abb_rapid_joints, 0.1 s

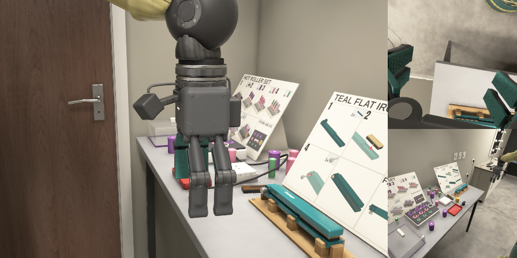R joints 163 -11 -32 107 20 -66 -37, 616 -399 1046, 0 0 -100, 0 100 0, 112. Torso joints 410. Camera 525 -828 1240, 18 95 -23, 98 -19 1
MoveAbsJ [163.4,-11.4,-31.6,106.6,20.0,-66.0,-36.9], vmax, fine, tool0;
g_MoveTo 111.9;
Set_torso [409.9];

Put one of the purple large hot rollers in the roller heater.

! wait
